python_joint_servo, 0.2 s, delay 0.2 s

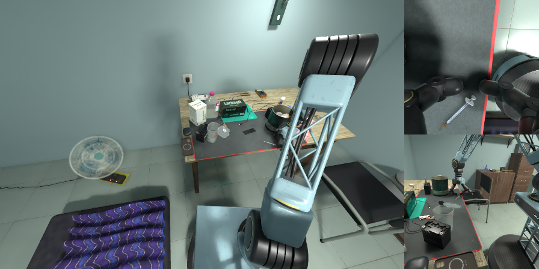R joints 14 36 -19 108 16 39 127, 613 -308 757, -1 -1 -100, -98 -19 1, 23, tips 0 -25 158, 30 123 158, 0 21 160, -30 124 157. Torso joints 346. Base. Head 2 48. Camera 20 205 1496, 67 2 -74, 3 -100 0
arm.servo_j([0.247, 0.627, -0.329, 1.881, 0.283, 0.686, 2.210])
arm.gripper.move(0.023)
arm.move_thumb(0.000, -0.025, 0.158)
arm.move_index(0.030, 0.123, 0.158)
arm.move_middle(0.000, 0.021, 0.160)
arm.move_ring(-0.030, 0.124, 0.157)
torso.move(0.346)
base.move(0.000, 0.000, 0.000)
head.move(0.034, 0.839)

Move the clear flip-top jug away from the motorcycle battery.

arm.servo_j([0.197, 0.511, -0.293, 1.916, 0.192, 0.743, 2.059])
arm.gripper.move(0.052)
arm.move_thumb(0.000, -0.040, 0.163)
arm.move_index(0.030, 0.125, 0.157)
arm.move_middle(0.000, 0.038, 0.165)
head.move(0.035, 0.839)
